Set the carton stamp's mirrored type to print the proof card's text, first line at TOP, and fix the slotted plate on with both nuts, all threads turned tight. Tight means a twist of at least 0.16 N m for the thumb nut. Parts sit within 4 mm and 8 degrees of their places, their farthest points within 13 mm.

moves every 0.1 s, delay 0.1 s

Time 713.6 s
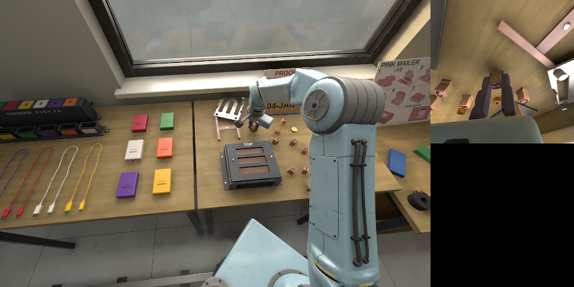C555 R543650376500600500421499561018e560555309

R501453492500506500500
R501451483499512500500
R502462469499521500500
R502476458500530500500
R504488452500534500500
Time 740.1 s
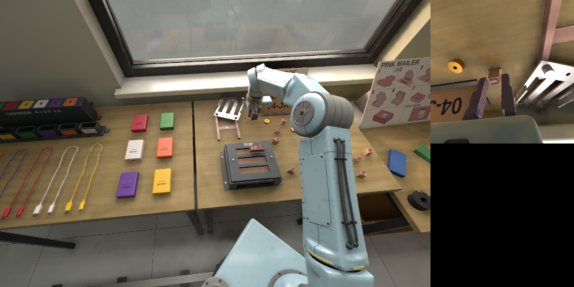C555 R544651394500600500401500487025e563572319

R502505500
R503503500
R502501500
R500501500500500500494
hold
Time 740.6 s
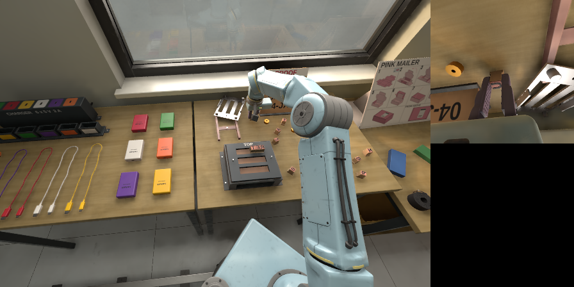C555 R545652394500600500401500487018e563573320

R500501500
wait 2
R500495500
R500487500
R500474498500498500500
R499463493500495500500
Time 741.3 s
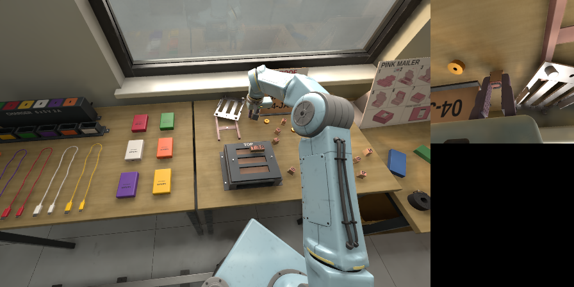C555 R545650394500600500401500487018e563572319

R497456483500487500500
R494457472500478500500
R493467462499470499500
R491479455499465499500
R491490451499463500500e516466470
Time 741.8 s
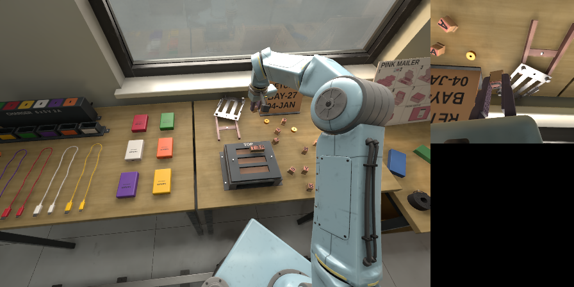C555 R542630382500600500410500457018e565554308

R491496451499463501500
R492499453499464501500
R490500452500463500500
R491500453500464500500
R492500455499466500500
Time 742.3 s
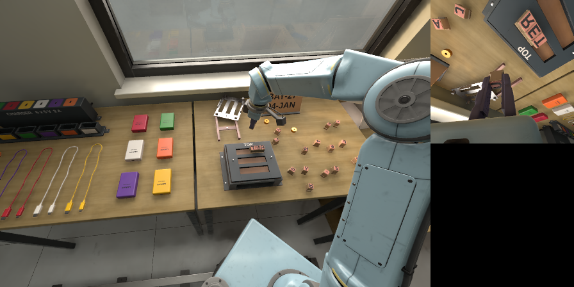C555 R538627356500600500460500409018e572539293

R493500462499471500500
R494501471500477500500
R496504482500485501500
R498507490499493501500
R499505497499497500500
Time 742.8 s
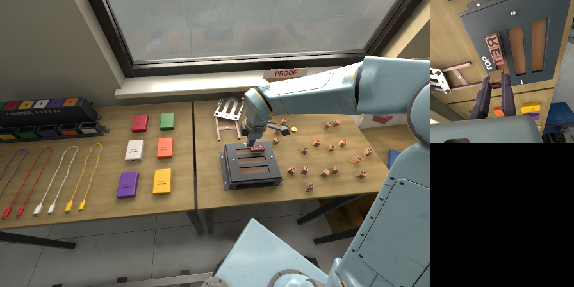C555 R534628337501600500508500400018e574532283

R500502500
hold
hold
hold
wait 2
R500503500500501500500
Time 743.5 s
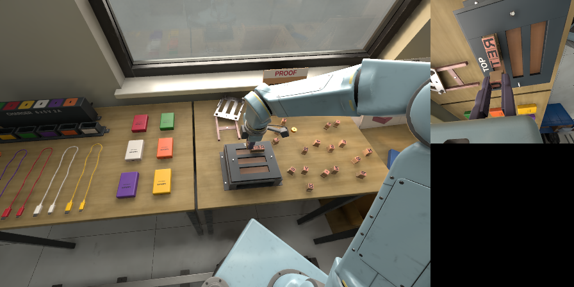C555 R534630336501600499510499401018e575532284

R500506499
R500509499
R500511500
R500512501
R500511500501500500500
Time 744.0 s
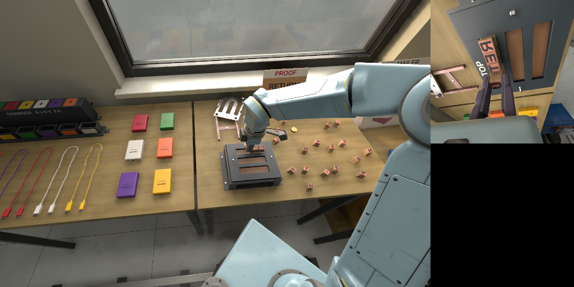C555 R534634336501600499510499400018e575534286

R500509499
R500506499
R502504501
R503504500
R502503500
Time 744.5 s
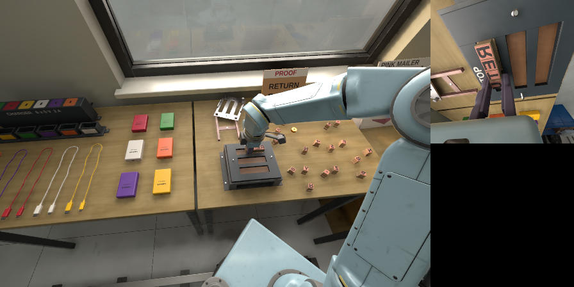C555 R535638336501600500510500400018e574535288

R501502500
hold
R500501500
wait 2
R500501500500500500510
R501501500500500500507
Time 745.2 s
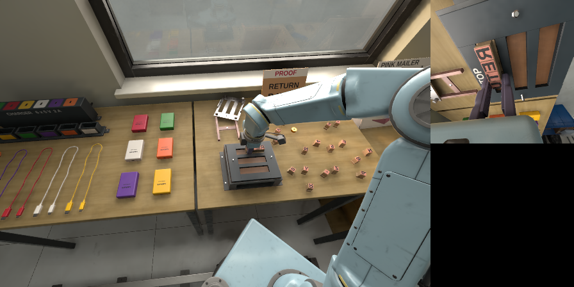C555 R535638336500600500510500400020e575536288

hold
hold
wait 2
R499499499
R500497499
R500491499
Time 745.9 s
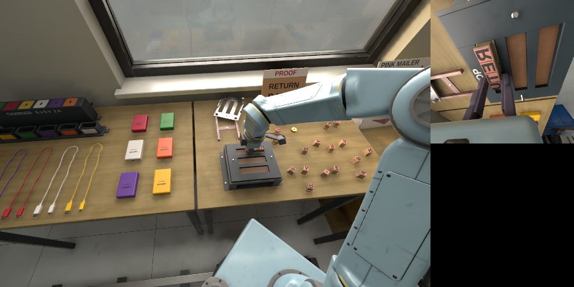C555 R535638336500600500510500400025e575536288

R501486499
R507483496500502500500
R516483491500503500500
R530489482500505500500
R542496475500507500500
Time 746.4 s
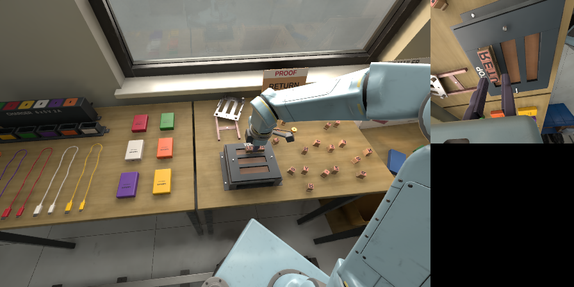C555 R542630332501600500505500400025e577529278

R551499471500509501500
R555500468500510501500
R556500467500510500500
R555500468500509499500
R554504469500509499500
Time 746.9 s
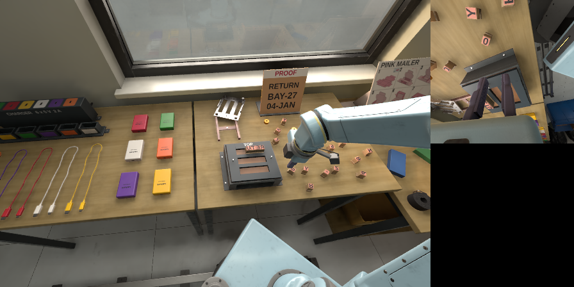C555 R568630316500600500489500401025e583523262

R549510471499508500500
R535522479499506500500
R521531487500504500500
R509528495e518512515
R503519498
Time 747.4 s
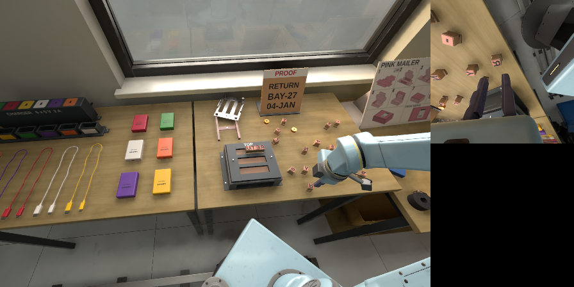C555 R587641305499600500477500403025e591523256

R500509500
R500503500
hold
hold
hold
hold
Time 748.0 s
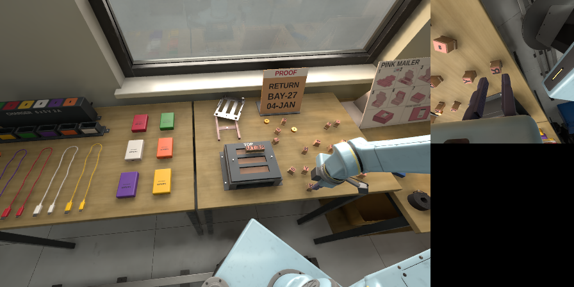C555 R588644305500600500478500403025e594526259

hold
R501506500
R502513500
R501517500
R500516500
R500513500
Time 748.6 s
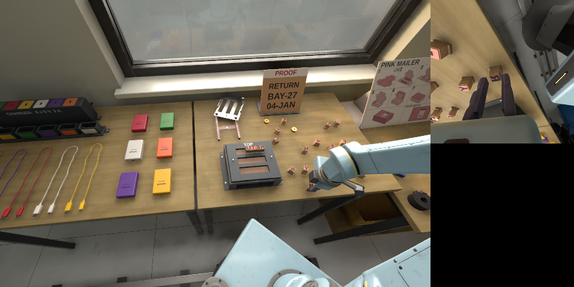C555 R588650305500600500478500403025e596529265

R500510501500500500491
R500506501
R501502502
R501501502500500500494
hold
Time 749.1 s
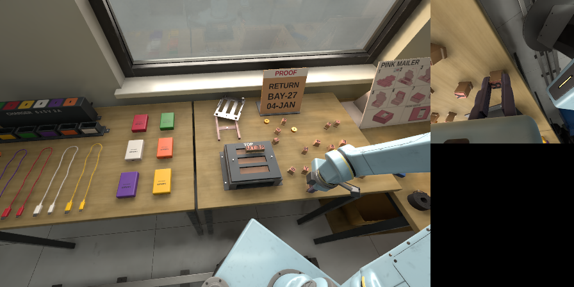C555 R589653305500600500478500403018e596530268

hold
hold
R500495500
R500486500
R499472501500502500500
R496461503500506500500
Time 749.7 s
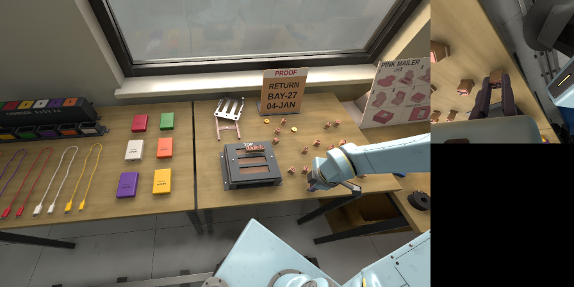C555 R588649306500600500477500403018e595527262

R488455507500516500500
R481456511500525500500
R476467514500533500500
R473481516500537501500
R473493517499538501500
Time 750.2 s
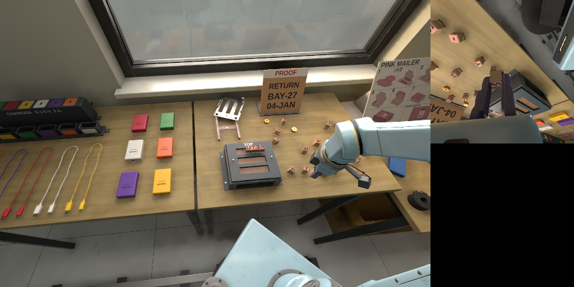C555 R581629310501600501445501417018e582520253

R473498517499538500500
R472500516500537500500
R472501516500537500500
R473501516500538500500
R473500517500539500500
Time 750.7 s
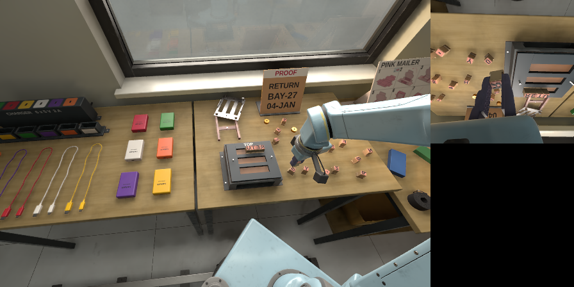C555 R566627319501600500404501473018e575521260

R472500516500538501500
R472500517501538501500
R473500517501539500500
R473501516500538500500
R473501516500538500500
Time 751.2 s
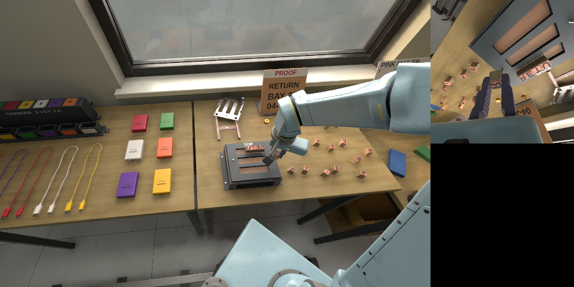C555 R551627328501600501410500545018e567523268

R472500517500539500500e485507515
R471500516500539501500e485507515
R473500516501537501500e483506513
R476500514501533500500
R480501512500527500500
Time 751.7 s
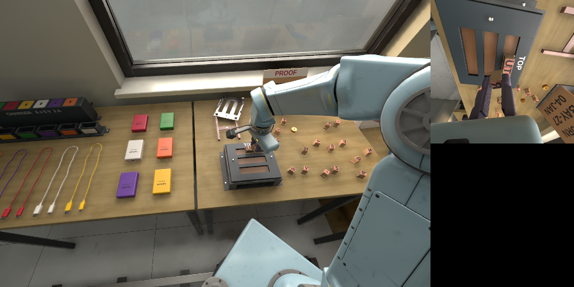C555 R536627336501600500462500592018e557527276

R488505508500518501500
R494507503500509500500
R498505501500504500500
hold
hold
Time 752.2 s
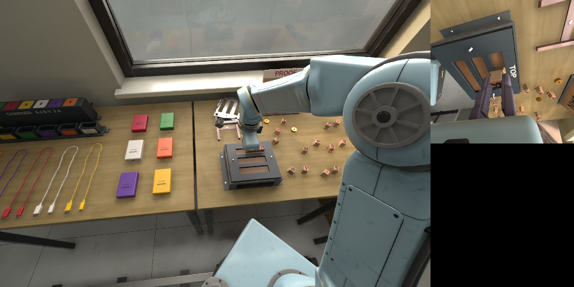C555 R529629340501600500491500600018e553529280

hold
hold
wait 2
R498503499
R497507499
R498510500
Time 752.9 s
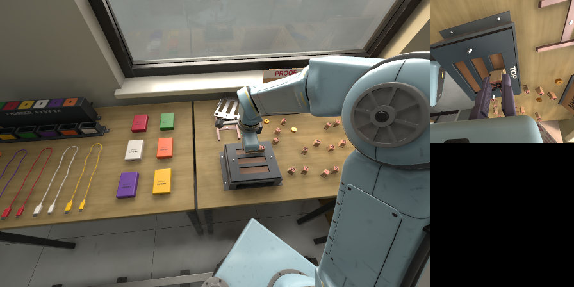C555 R529630340501600500491500600018e552529281

R499511500
R499512500
R500511500
R500509500
R501506499
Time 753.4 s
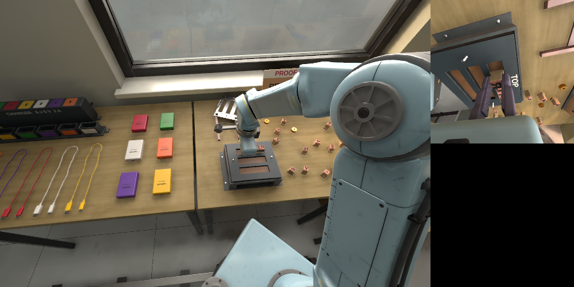C555 R529636340501600500491500600018e551531284

R502504500
R504503500
R502503500
R500502500
hold
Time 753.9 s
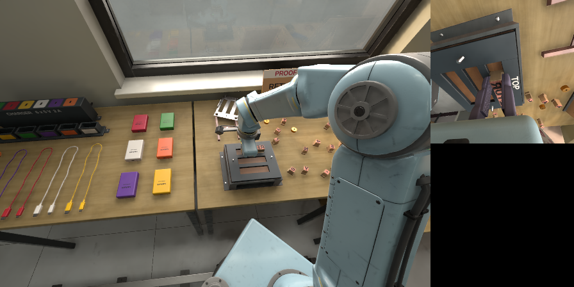C555 R529638340501600500490500600018e551532285

R500501500
hold
hold
R500501500500500500510
R500501500500500500507
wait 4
R500499500
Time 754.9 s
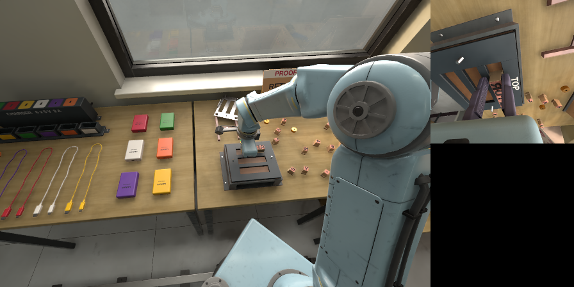C555 R529639340501600500490500600025e551532285

R500497501
R500492501
R501487501
R507483500
R517482501
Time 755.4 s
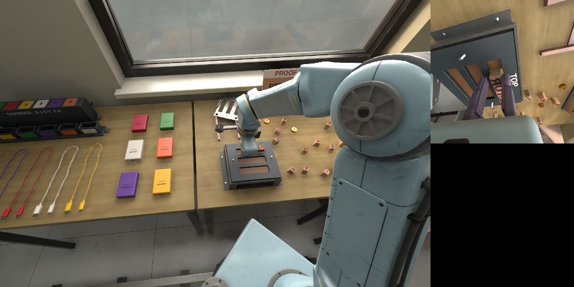C555 R530635340501600500490500600025e552531284

R533489502
R548496504500501500500
R558500504
R563500504500501500500
R565500504
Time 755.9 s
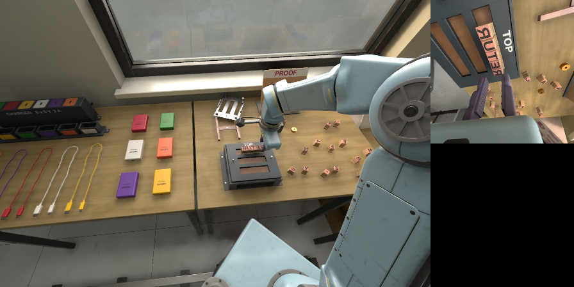C555 R549630342501600500491500600025e561529280

R565500504500501500500
R564501503
R565500504500501500500
R564500504500501500500
R563500504500501499500e532510503
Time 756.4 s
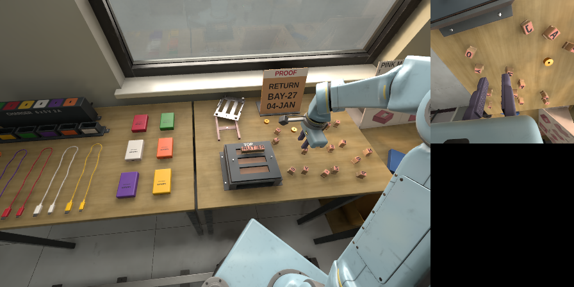C555 R585630344500600500493500600025e576530280

R563500504500501499500e532512503
R564500503500502500500
R564501503
R564500504
R565500504500501499500
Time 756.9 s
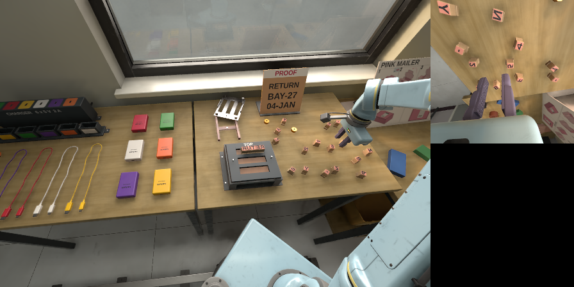C555 R623630347500600500495500600025e597540283

R563501504
R560505504500501500500
R553511503
R539523502
R523531501
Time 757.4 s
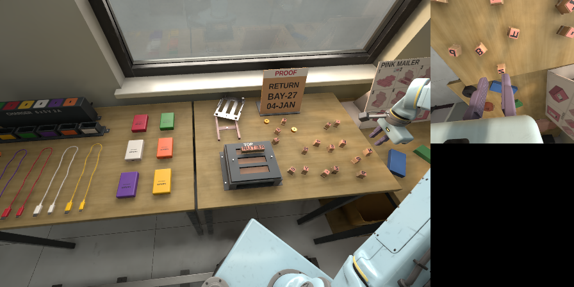C555 R652632349499600500496500600025e610551286

R510529501
R503519501
R499509500500501499500
hold
hold
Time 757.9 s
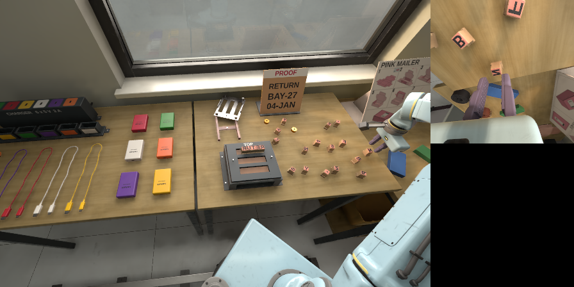C555 R659644349500600500497500600025e616559289

R500500500
hold
hold
hold
R501506500500499500500
R502512500500498500500
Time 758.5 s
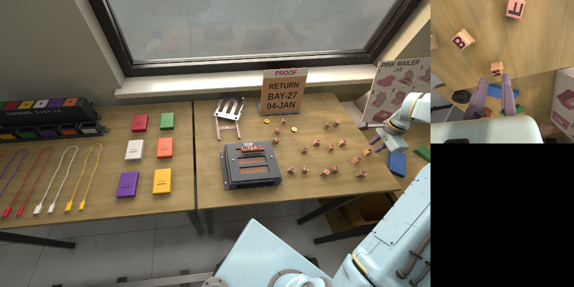C555 R659644349500600500497500600025e616559290

R501516500
R500515500
R500513500
R500510500500499500491
R500506499
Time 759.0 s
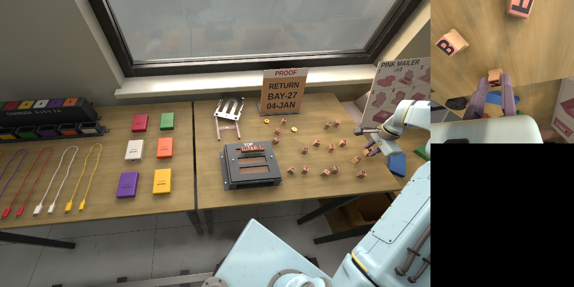C555 R659652349500600500495500600025e617562291

R500502498
R500501498500500500494
hold
hold
R500494500
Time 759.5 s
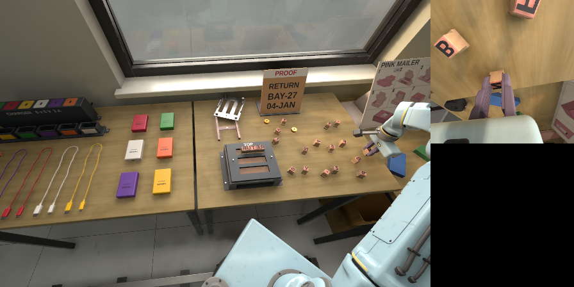C555 R659653349500600500495500600018e618563291

R500485500
R496470500
R490458500
R476453499e482469486
R462458498e475465485
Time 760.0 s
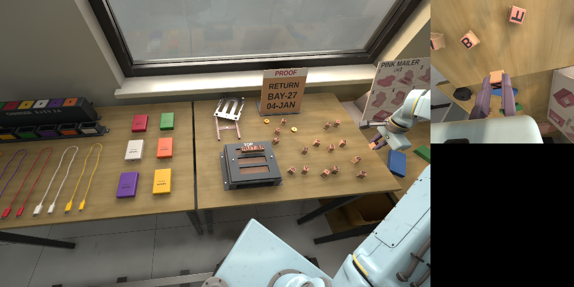C555 R656638348500600500495500600018e614556288

R449470497e468466487
R439484497
R436494496500499501500
R436498496
R436500496
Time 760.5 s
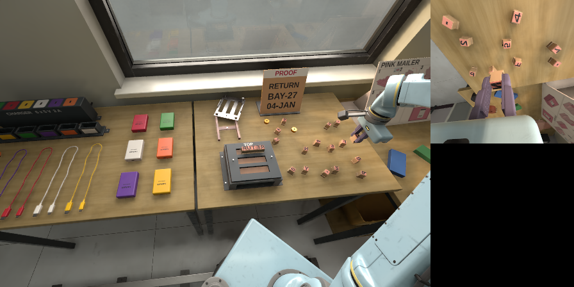C555 R626627346500600500494500600018e598539282

R435500497500499500500
R434500497
R435500496
R436500496
R436500497500499500500
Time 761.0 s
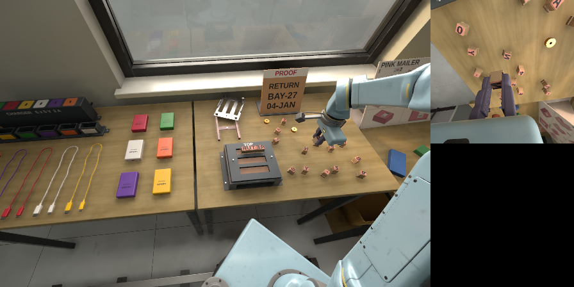C555 R590627344501600500493500600018e580531279

R436500497
R436500496500499501500
R436500496
R434500496e477499501
R436500496500499500500
